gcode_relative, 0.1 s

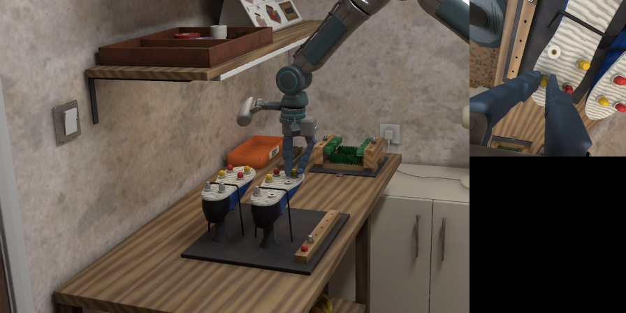R 618 -199 988, 6 0 -100, 99 -15 6, 14. Camera 476 1542 1557, 16 -94 -29, -99 -15 -5

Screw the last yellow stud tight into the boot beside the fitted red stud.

G91 G1 X-0.5 Y-1.2 Z0.0 A-0.1 B0.1 C-12.7 S9.6
